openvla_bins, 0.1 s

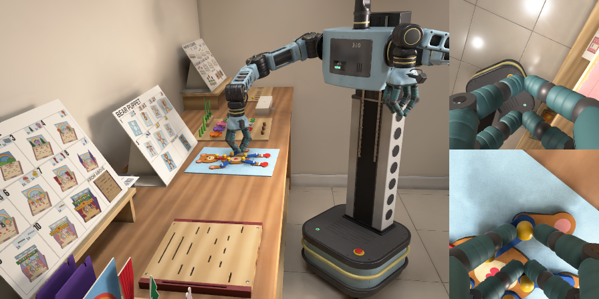R 58 -7 1460, 8 94 34, 93 -19 32, 14, tips 19 -14 132, 19 16 132, -19 7 131, -19 -8 131. L 532 -119 1128, 7 93 37, -98 14 -16, 0, tips 19 7 130, 19 -6 131, -19 -8 131, -19 5 130. Base. Camera 1343, -7 -93 -37

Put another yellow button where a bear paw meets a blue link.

128 126 127 128 128 128 56 128 127 128 128 129 128 128 131 128 128 125 128 128 128 128 128 128 128 0 128 128 128 128 128 128 128 128 128 128 128 128 128 128 128
